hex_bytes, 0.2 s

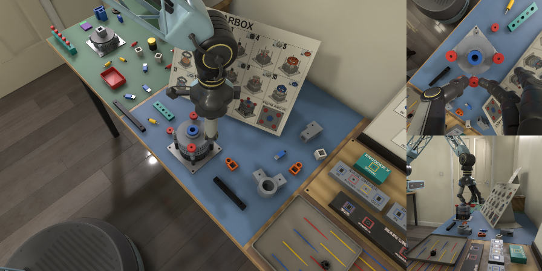R 9 610 399, 0 100 0, 4 0 100, 17, tips 0 -23 175, 30 94 176, 0 18 178, -30 94 176. Camera 746, -2 86 52, 100 2 0

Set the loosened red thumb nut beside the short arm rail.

8297B679B8008018A9FB4800800800800800800800800800800800800
